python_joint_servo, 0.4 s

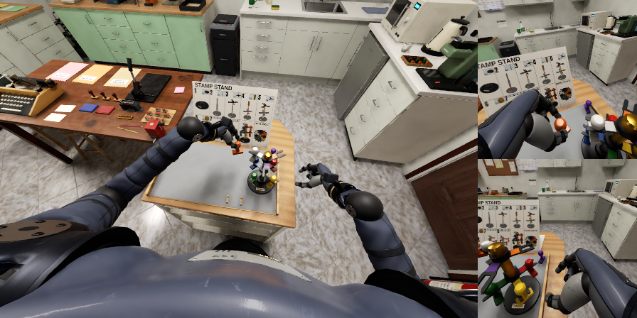R joints -18 32 -5 136 25 -58 57, 411 -179 185, 18 57 -80, 96 -29 2, 26, tips 15 19 124, 15 76 126, 6 44 74, -10 40 66, -21 40 59. L joints 26 33 -36 117 36 -68 57, 510 72 220, -3 -51 -86, -100 3 1, 12, tips 15 -26 124, 15 -63 126, 7 -44 65, -10 -41 58, -21 -41 53. Torso joints 878. Base. Head 8 57. Camera 119 10 716, 54 8 -84, 14 -99 0
right.servo_j([-0.316, 0.566, -0.088, 2.366, 0.436, -1.019, 0.996])
right.gripper.move(0.026)
right.move_thumb(0.015, 0.019, 0.124)
right.move_index(0.015, 0.076, 0.126)
right.move_middle(0.006, 0.044, 0.074)
right.move_ring(-0.010, 0.040, 0.066)
right.move_little(-0.021, 0.040, 0.059)
left.servo_j([0.458, 0.579, -0.636, 2.037, 0.633, -1.189, 0.999])
left.gripper.move(0.012)
left.move_thumb(0.015, -0.026, 0.124)
left.move_index(0.015, -0.063, 0.126)
left.move_middle(0.007, -0.044, 0.065)
left.move_ring(-0.010, -0.041, 0.058)
left.move_little(-0.021, -0.041, 0.053)
torso.move(0.878)
base.move(0.000, 0.000, 0.000)
head.move(0.139, 0.998)

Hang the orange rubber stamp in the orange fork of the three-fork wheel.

right.servo_j([-0.317, 0.567, -0.087, 2.365, 0.439, -1.018, 0.995])
right.move_thumb(0.015, 0.018, 0.124)
right.move_little(-0.022, 0.040, 0.058)
left.servo_j([0.700, 0.467, -0.708, 1.707, 0.973, -1.138, 0.597])
left.gripper.move(0.000)
left.move_thumb(0.015, -0.036, 0.123)
left.move_index(0.016, -0.054, 0.124)
left.move_ring(-0.010, -0.041, 0.057)
left.move_little(-0.021, -0.040, 0.053)
